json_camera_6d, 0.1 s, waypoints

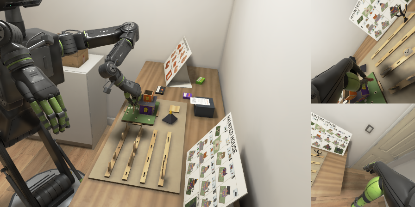R -278 35 638, -7 85 52, 83 34 -45, 96, tips 15 -12 123, 21 106 124, 4 106 125, -13 107 122, -28 104 102. L -107 1 1197, 1 66 75, -99 -9 9, 0, tips 15 -39 125, 16 -55 126, 6 -44 68, -10 -41 61, -22 -40 56. Base. Camera 806, 7 -85 -52
{"right": {"position": [-0.278, 0.035, 0.638], "rotation": [0.557, -0.399, 0.728, 0.828, 0.338, -0.448], "gripper": 0.096, "thumb": [0.015, -0.012, 0.123], "index": [0.021, 0.106, 0.124], "middle": [0.004, 0.106, 0.125], "ring": [-0.013, 0.107, 0.122], "little": [-0.028, 0.104, 0.102]}, "left": {"position": [-0.107, 0.001, 1.197], "rotation": [-0.128, 0.745, -0.654, -0.992, -0.091, 0.091], "gripper": 0.000, "thumb": [0.015, -0.039, 0.125], "index": [0.016, -0.055, 0.126], "middle": [0.006, -0.044, 0.068], "ring": [-0.010, -0.041, 0.061], "little": [-0.022, -0.040, 0.056]}, "base": [0.000, 0.000, 0.000]}

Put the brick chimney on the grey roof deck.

{"right": {"position": [-0.278, 0.035, 0.638], "rotation": [0.557, -0.398, 0.729, 0.828, 0.338, -0.448], "gripper": 0.096, "thumb": [0.015, -0.012, 0.123], "index": [0.021, 0.106, 0.124], "middle": [0.004, 0.106, 0.125], "ring": [-0.013, 0.107, 0.122], "little": [-0.028, 0.104, 0.102]}, "left": {"position": [-0.080, -0.033, 1.258], "rotation": [-0.168, 0.744, -0.647, -0.986, -0.138, 0.097], "gripper": 0.000, "thumb": [0.016, -0.044, 0.123], "index": [0.017, -0.050, 0.124], "middle": [0.006, -0.044, 0.070], "ring": [-0.010, -0.040, 0.062], "little": [-0.021, -0.040, 0.056]}, "base": [0.000, 0.000, 0.000]}
